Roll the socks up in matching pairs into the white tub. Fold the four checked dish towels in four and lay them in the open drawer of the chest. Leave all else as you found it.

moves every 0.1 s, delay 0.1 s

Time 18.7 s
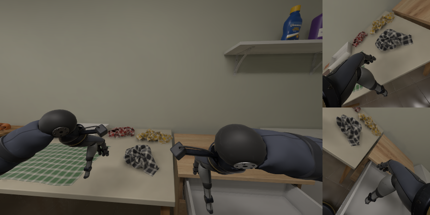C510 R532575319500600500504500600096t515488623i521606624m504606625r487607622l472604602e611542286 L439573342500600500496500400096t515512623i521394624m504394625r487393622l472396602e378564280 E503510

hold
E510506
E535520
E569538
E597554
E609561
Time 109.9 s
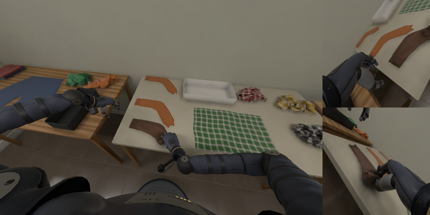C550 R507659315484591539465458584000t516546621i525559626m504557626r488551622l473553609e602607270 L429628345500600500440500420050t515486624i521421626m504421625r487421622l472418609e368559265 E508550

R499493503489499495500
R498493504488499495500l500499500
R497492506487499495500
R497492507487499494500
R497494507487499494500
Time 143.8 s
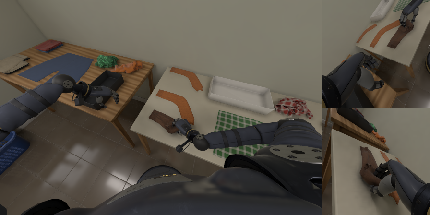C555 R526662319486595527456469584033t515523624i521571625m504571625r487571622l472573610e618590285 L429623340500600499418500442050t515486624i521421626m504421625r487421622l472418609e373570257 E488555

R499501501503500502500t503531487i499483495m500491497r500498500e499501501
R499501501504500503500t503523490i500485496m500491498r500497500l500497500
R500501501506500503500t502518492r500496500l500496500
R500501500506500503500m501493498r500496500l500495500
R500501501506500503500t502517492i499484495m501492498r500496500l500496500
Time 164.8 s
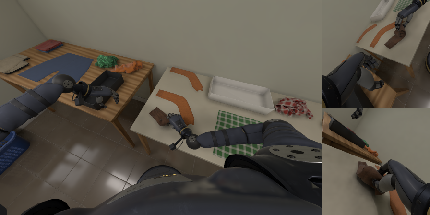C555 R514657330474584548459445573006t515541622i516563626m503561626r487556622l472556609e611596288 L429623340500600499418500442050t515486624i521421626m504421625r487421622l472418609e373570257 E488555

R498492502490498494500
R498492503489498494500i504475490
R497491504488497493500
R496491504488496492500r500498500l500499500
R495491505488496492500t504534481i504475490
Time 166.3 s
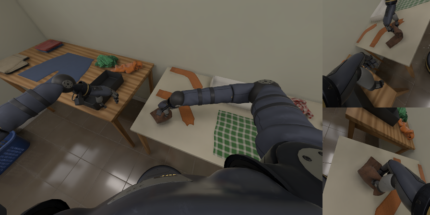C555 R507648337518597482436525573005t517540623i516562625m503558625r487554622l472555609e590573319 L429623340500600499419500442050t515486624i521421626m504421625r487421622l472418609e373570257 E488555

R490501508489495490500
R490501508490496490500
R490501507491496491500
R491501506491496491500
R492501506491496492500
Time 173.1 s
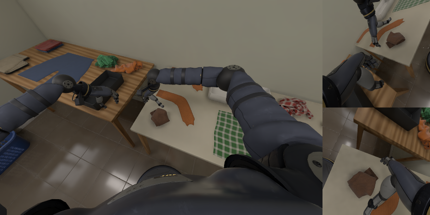C555 R491639348532591473430542558096t515464607i521629607m504630609r488630606l470624585e569567327 L429623340501600499418500442050t515486624i521421626m504421625r487421622l472418609e374570257 E488555

R509503492508503509500t500504503m500497501
R509505492509503510500t500502502i500498502m500497502r500497502l500499501
R509506492510504512500t500503502i500499501m500498501r500498501
R508508492511504512500t500509506i499495503m500497502r500498502l501498502e529509488
R507512493509503510500t500501501i500499500m501500500
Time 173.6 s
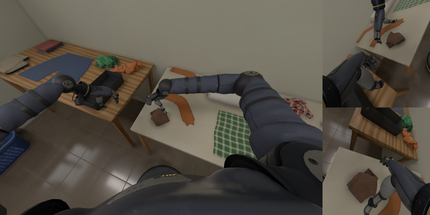C555 R495642345514598487428519567096t515468610i521626610m504626611r488627608l470622587e581570323 L429623340501600499418500442050t515486624i521421626m504421625r487421622l472418609e374570257 E488555

R506517493507502508500t500505503i500496502m500498501r500498501
R505522495506501507500t500496498i500500501m500499501
R504526496505501505500t500501501i500500501m500499501
R503526498503501503500t500509505i500496502m500497501
R501523499502501502500t500499500i500500501m500501500
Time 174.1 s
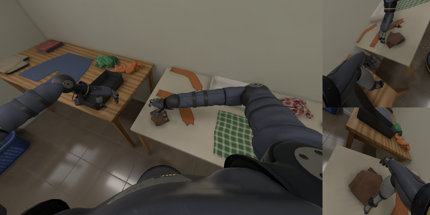C555 R497653342501600499429502571096t515472613i521624612m504625613r488625609l471621588e590579316 L429623340500600499418500442050t515486624i521421626m504421625r487421622l472418609e373570257 E488555

R500519500501500501500t500496498i500501500m500500501
R500517500
R500515500e496505500
R500513500
R500507500
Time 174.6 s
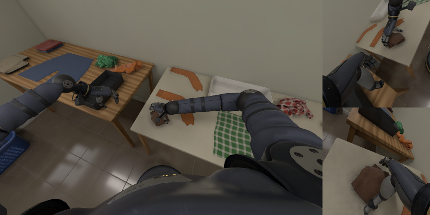C555 R497663342500600500429500571096t515470612i521624612m504624614r488625609l471621588e589585314 L429623340500600499418500442050t515486624i521421626m504421625r487421622l472418609e373570257 E488555

hold
hold
R500500500
hold
R500503500
R499505500
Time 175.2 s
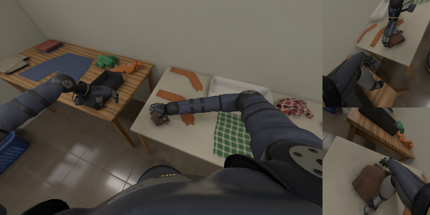C555 R497664342500600500429500571096t515470612i521624612m504624614r488625609l471621588e589586314 L429623340500600499418500442050t515486624i521421626m504421625r487421622l472418609e373570257 E488555

R499506500
R500505500t500504503i500496503m500496503r500497503l500499501
R501502500t500507504i500496502m500498501r500496504l501497504
R501498500t500503501i500497502m500497502r500499502l500500501
R500497500t500502501i500496503m500495503r500495504l501498502
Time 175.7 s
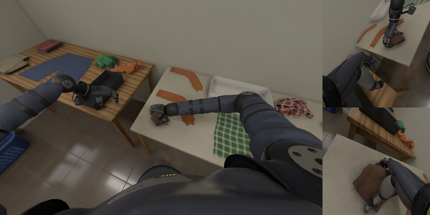C555 R497666342500600500429500571096t515474615i521620615m504622615r488622612l471619590e588587314 L429623340500600499418500442050t515486624i521421626m504421625r487421622l472418609e373570257 E488555

R500496500t500503502r500495504l501496504
R500496500t500507504i500496503m500496503r500494504l501495505
R500496501t500507504i500495503m500496503r500494504l500494505
R500497500t500507504i500495503m500496503r499494504
R500498499t500506503i500496503m500496503r499494503l500495504
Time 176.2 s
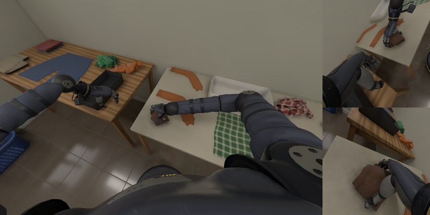C555 R497664343500600500429500571096t515481619i521614619m504615620r488614618l472611597e589586314 L429623340500600499418500442050t515486624i521421626m504421625r487421622l472418609e373570257 E488555

R500499499t500502501i500496503m500496503l500496503
Rt500499500i500496503m500496503r500498501
Rt500502502i500494504m500495503r500495502l500495504
R500499500i500494503m500494502
Rt500506502
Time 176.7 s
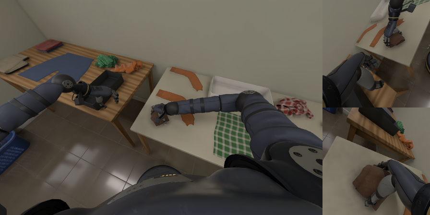C555 R497663342500600500429500571096t515485622i521607624m504608625r487607621l472604602e589586314 L429623340500600499418500442050t515486624i521421626m504421625r487421622l472418609e373570257 E488555

Rt501515504i500492503m500495501r500494500l500496502
Rt501529504i500485504m500492501
Rt501543502i500477504m500487501r500495500l500498501
R500499500t501540500i500477502m500485500r500494500l499498501
Rt501524498i500484499m500489499r500492500l499497502
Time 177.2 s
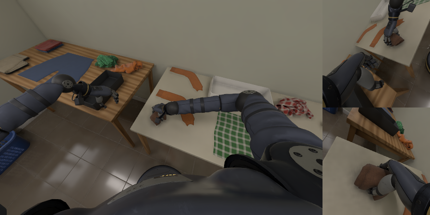C555 R497663342500600500429500571058t515519627i521588628m504596626r487600621l473597606e589586314 L429623340500600499418500442050t515486624i521421626m504421625r487421622l472418609e373570257 E488555

Rt502519491i500477494m500476497r500487500l500491503
Rt501509493i500485496m500480498r500486500l500491502
Rt499496498i500495498m500491500r500493500l500496501
Rt498475503i500515501m500512501r500504500l500504499
Rt498464503i500525500m500521501r500511500l500508498
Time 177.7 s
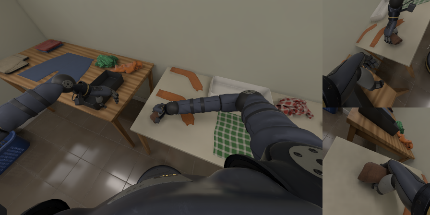C555 R497663342500600500429500571024t516533622i521570625m504574625r487584621l472588609e589585314 L429623340500600499418500442050t515486624i521421626m504421625r487421622l472418609e373570257 E488555

Rt499466501i500525500m500519500r500510500l501505499
Rt500481500i500513499l500504498
R500500500l500502499
hold
Rt500504500i500497500m500497500r500497500l500498501
Rt500513501i500493501m500496500r500494500l500495502
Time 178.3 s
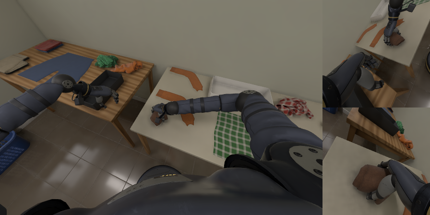C555 R497663342500600500429500571083t515498625i521596625m504595625r487596621l472596606e589585314 L429623340500600499418500442050t515486624i521421626m504421625r487421622l472418609e373570257 E488555

Rt501527500i500485501m500492500r500494500l500495502
Rt502534497i500481500m500489500r500494500l500495502
Rt501524496r500494500l500494501
Rt500514496i500486498m500486499r500487500l500487501
Rt500504498i500490498m500488499r500486500l500488500
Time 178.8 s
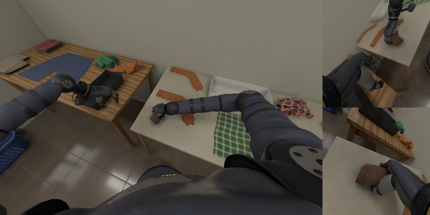C555 R497663342500600500429500571035t517530623i521577626m504584625r487587621l472589609e589585314 L429623340500600499418500442050t515486624i521421626m504421625r487421622l472418609e373570257 E488555

Rt499496501i500497500m500494500r500492500l500494500
Rt499483503i500509501m500506501r500504500l500505500
Rt499477502i500516501m500512501r500511500l500509500
Rt499479501i500515500m500511500l501507500
Ri500508500
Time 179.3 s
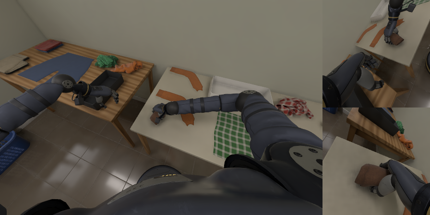C555 R497663342500600500429500571046t515519624i521578626m504580625r487581622l472584610e589585314 L429623340500600499418500442050t515486624i521421626m504421625r487421622l472418609e373570257 E488555

Rt500495500l500503500
Rt500499500
Rt500504500i500497500m500497500r500497500l500498500
Rt501513500i500495500r500495500l500494500
Rt502526497i500488499m500494499
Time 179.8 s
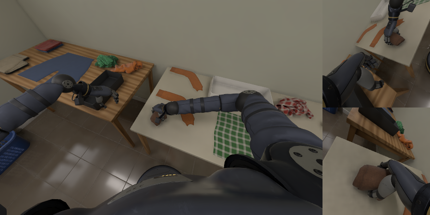C555 R497663342500600500429500571059t515511624i521584626m504585625r487584622l473585610e589585314 L429623340500600499418500442050t515486624i521421626m504421625r487421622l472418609e373570257 E488555

Rt502534493i500483498m500491499r500495500l500496499
Rt501523494m500490499r500493500l500494500
Rt500508498m500491500r500490500l500491500
Rt499498501i500496500m500494500r500491500l500491500
Rt499493502i500499500m500498500r500496500l500496500
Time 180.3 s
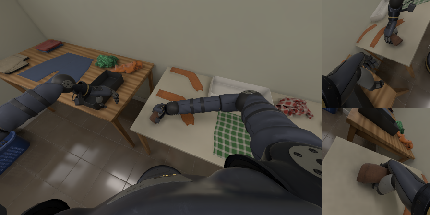C555 R497663342500600500429500571020t517537620i521570624m504573624r487574622l473576609e589585314 L429623340500600499418500442050t515486624i521421626m504421625r487421622l472418609e373570257 E488555

Rt499487503i500504501m500503501r500502500l500503500
Rt499483503i500508501m500505501r500506500l500507500
Rt499485502i500508501
Ri500504500
Rt500497500i500501500m500501500
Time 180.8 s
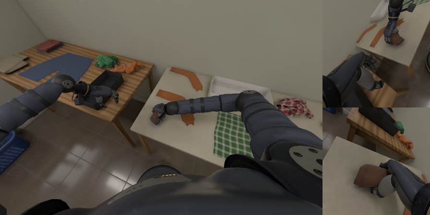C555 R497663342500600500429500571044t515518624i521577625m504576625r487577622l473579609e589585314 L429623340500600499418500442050t515486624i521421626m504421625r487421622l472418609e373570257 E488555

hold
Rt500504500i500497500m500498500r500497500l500497500
Rt501512499i500495500r500494500l500494500
Rt502523495i500489498m500494498
Rt503530492i500485497m500491498r500495500l500495500
Ri500487497m500491498r500496500l500496500
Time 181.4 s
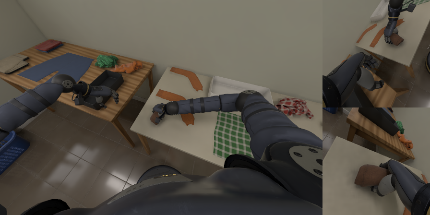C555 R497663342500600500429500571019t517536621i521567624m504571624r487572622l473574609e589585314 L429623340500600499418500442050t515486624i521421626m504421625r487421622l472418609e373570257 E488555

Rt501512497r500495500l500495500
Rt500506499i500493499m500496500r500494500l500495500
Rm500496500r500495500l500495500
Rt499503499i500494499r500496500l500496500
Rt499501500i500496500m500498500r500496500l500497500
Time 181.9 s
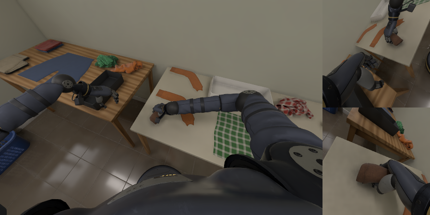C555 R497663342500600500429500571013t517538621i521565624m504566624r487565622l472566609e589585314 L429623340500600499418500442050t515486624i521421626m504421625r487421622l472418609e373570257 E488555

Rt499498501i500498500l500498500
Rt499497501
Rt499497501i500499500m500499501r500498499l500498500
Rt499498501m500500501
Rt500498501i500500501
Rr500499500
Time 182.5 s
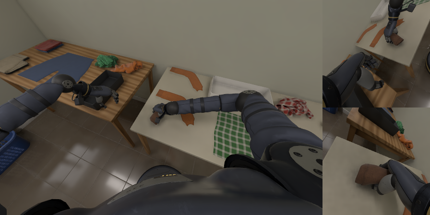C555 R497663342500600500429500571020t515531624i521565625m504565625r487562621l472563609e589585314 L429623340500600499418500442050t515486624i521421626m504421625r487421622l472418609e373570257 E488555

Rm500499500r500498500l500499500
Rt500503500i500498500
Rt500510497i499494498m500497499
Rt501517495i499490497m500495498l500499500
Rt501517494i499490497m500494498r501498500
Rt501513496i500493498m500496499
Rt501511496
Rt501509497i500495498l500499500
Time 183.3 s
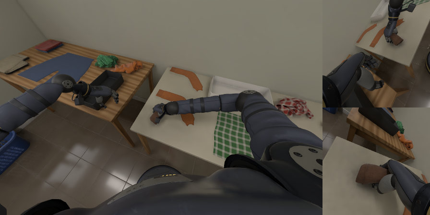C555 R497663342500600500429500571011t516536623i521562625m504562624r488560622l472561609e589585314 L429623340500600499418500442050t515486624i521421626m504421625r487421622l472418609e373570257 E488555

Rt500508498i500495499m500498500
Rt500506499i500496500
Rt500505499
Rt500505499i500496499r500498500l500499500
R500499500t500503499i500497499r500497500l500498500
R500493500t500502500i500498499
R500487500t500501500m500499500
R500482500i500499500
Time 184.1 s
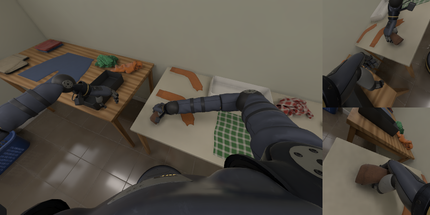C555 R497661342500600500429500571014t516533624i521563625m504561625r488558622l472558609e589585314 L429623340500600499418500442050t515486624i521421626m504421625r487421622l472418609e373570257 E488555

R500479499t500502500
R501476500
R501474500e504483505
R501472499
R502471499r500498500
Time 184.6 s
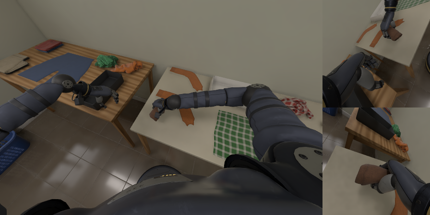C555 R497649342500600500429500571016t516532625i521563626m504562625r488558622l472558609e591579316 L429623340500600499418500442050t515486624i521421626m504421625r487421622l472418609e373570257 E488555

R504471499
R505472499
R505475499t499502499r500499499
R504479499
R504482499
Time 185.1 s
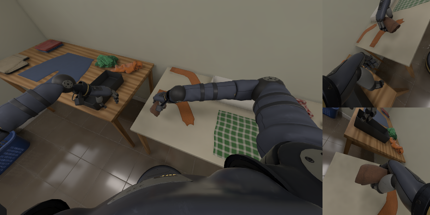C555 R499634342500600500429500571016t515532625i521563626m504562625r488557622l472558609e595571316 L429623340500600499418500442050t515486624i521421626m504421625r487421622l472418609e373570257 E488555

R504484499
hold
R501497500
hold
hold
hold
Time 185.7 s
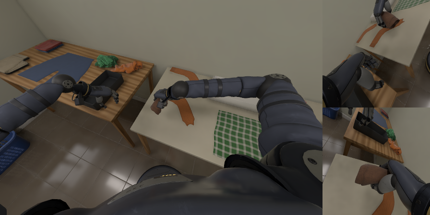C555 R500629342500600500429500571016t515532624i521563626m504562625r488557622l472558609e598568316 L429623340500600499418500442050t515486624i521421626m504421625r487421622l472418609e373570257 E488555

B500500499
B500500497
B500500494
B501500490
B501500488
B501500487
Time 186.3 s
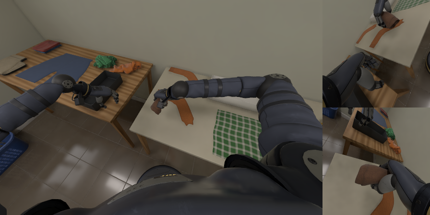C555 R500629342500600500429500571016t515532624i521563626m504562625r488557622l472558609e598568316 L429623340500600499418500442050t515486624i521421626m504421625r487421622l472418609e374570258 E488555

B501500486
B501500484
B501500483
B501500483
B501500483
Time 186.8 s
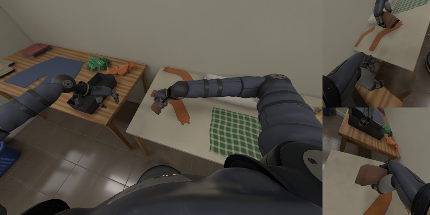C555 R500629342500600500429500571016t515532624i521563626m504562625r488557622l472558609e598568316 L429623340500600499419500442050t515486624i521421626m504421625r487421622l472418609e374570257 E488555

B501500484
B501500485
B501500486
B501500488
B501500490
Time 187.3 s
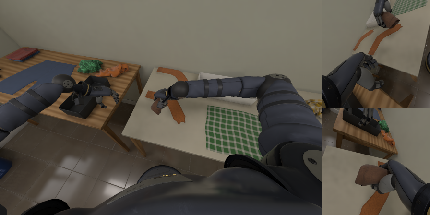C555 R500629342500600500429500571016t515532624i521563626m504562625r488557622l472558609e598568316 L429623340500600499418500442050t515486624i521421626m504421625r487421622l472418609e373570257 E488555

B500500492
B500500494
hold
B500500499
B500500498
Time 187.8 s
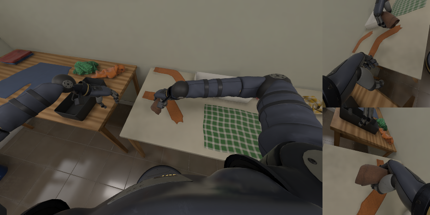C555 R500629342500600500429500571016t515532624i521563626m504562625r488557622l472558609e597568316 L429623340500600499418500442050t515486624i521421626m504421625r487421622l472418609e373570258 E488555

B501500495
B501500492
B501500489
B501500488
B501500486
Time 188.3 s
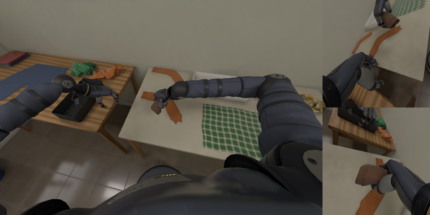C555 R500629342500600500429500571016t515532624i521563626m504562625r488557622l472558609e598568316 L429623340500600499418500442050t515486624i521421626m504421625r487421622l472418609e374570258 E488555

B501500485
B501500484
B501500483
B501500483
B501500483
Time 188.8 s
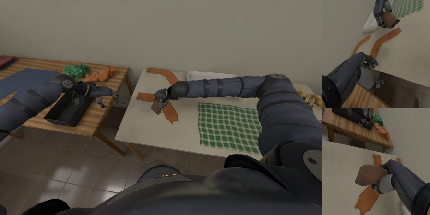C555 R500629342500600500429500571016t515532624i521563626m504562625r488557622l472558609e598568316 L429623340500600499418500442050t515486624i521421626m504421625r487421622l472418609e373570257 E488555

B501500484
B501500486
B501500488
B500500489
B500500491
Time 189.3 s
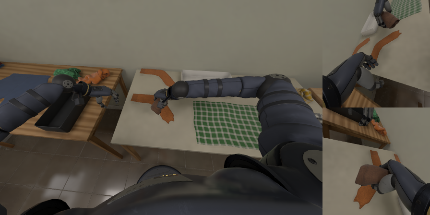C555 R500629342500600500429500571016t514532624i521563626m504562625r488557622l472558609e598568315 L429623340500600499418500442050t515486624i521421626m504421625r487421622l472418609e374570258 E488555

B501500493
hold
B500500498
B500500498
B500500496
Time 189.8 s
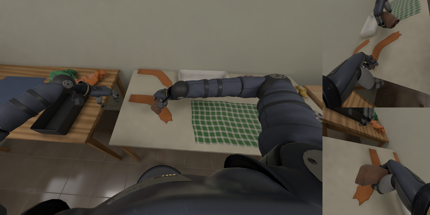C555 R500629341500600500429500571016t514532624i521563626m504562625r488557622l472558609e598568316 L429623340500600499418500442050t515486624i521421626m504421625r487421622l472418609e374570257 E488555

B500500494
B500500491
R500500500 B501500488
B501500486
B501500485
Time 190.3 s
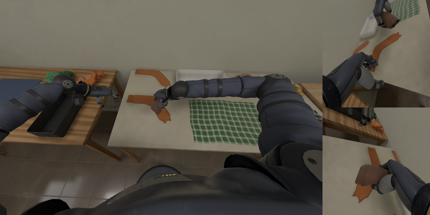C555 R500629342500600500429500571016t514532624i521563626m504562625r488557622l472558609e598568316 L429623340500600499418500442050t515486624i521421626m504421625r487421622l472418609e373570257 E488555

B501500485
B501500484
B501500483
B501500483
B501500484
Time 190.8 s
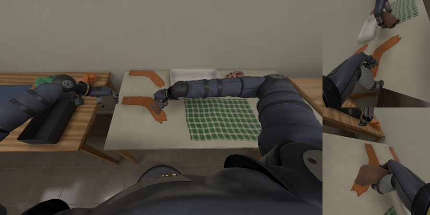C555 R500629342500600500429500571016t514532624i521563626m504562625r488557622l472558609e598568316 L429623340500600499418500442050t515486624i521421626m504421625r487421622l472418609e374570258 E488555

B501500485
B501500486
B501500488
B501500490
B501500493
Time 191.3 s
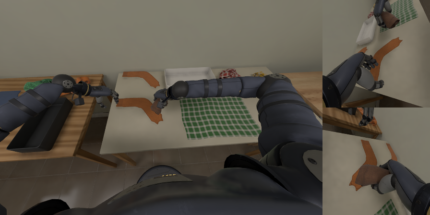C555 R500629342500600500429500571016t514532624i521563626m504562625r488557622l472558609e597568316 L429623340500600499418500442050t515486624i521421626m504421625r487421622l472418609e373570257 E488555

B500500495
hold
B500500498
B501500497
B501500495
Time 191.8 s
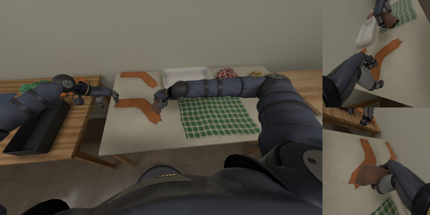C555 R500629342500600500429500571016t514532624i521563626m504562625r488557622l472558609e597568316 L429623340500600499418500442050t515486624i521421626m504421625r487421622l472418609e373570258 E488555

B500500492
B500500489
B501500487
B501500486
B501500485
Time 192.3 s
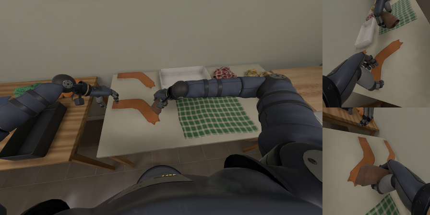C555 R500629342500600500429500571016t514532624i521563626m504562625r488557622l472558609e597568316 L429623340500600499418500442050t515486624i521421626m504421625r487421622l472418609e373570258 E488555

B501500484
B501500483
B501500483
B501500484
B501500485
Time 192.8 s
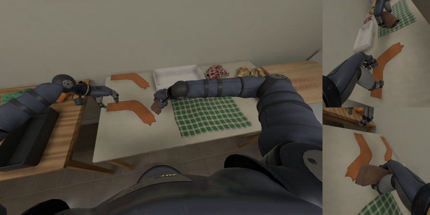C555 R500629342500600500429500571016t514532624i521563626m504562625r488557622l472558609e598568316 L429623340500600499418500442050t515486624i521421626m504421625r487421622l472418609e374570258 E488555

B501500486
B501500487
B501500489
B501500491
B500500494
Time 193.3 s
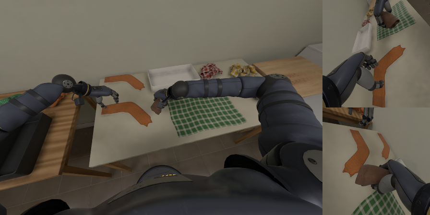C555 R500629342500600500429500571016t514532624i521563626m504562625r488557622l472558609e597568316 L429623340500600499418500442050t515486624i521421626m504421625r487421622l472418609e373570257 E488555

B500500496
hold
B500500498
B500500496
B501500493
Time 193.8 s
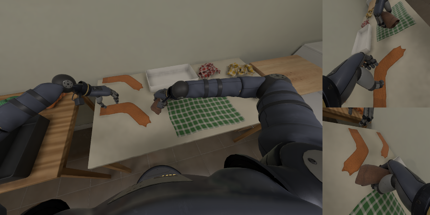C555 R500629342500600500429500571016t514532624i521563626m504562625r488557622l472558609e598568316 L429623340500600499418500442050t515486624i521421626m504421625r487421622l472418609e374570257 E488555

B501500490
B501500488
B501500487
B501500485
B501500484
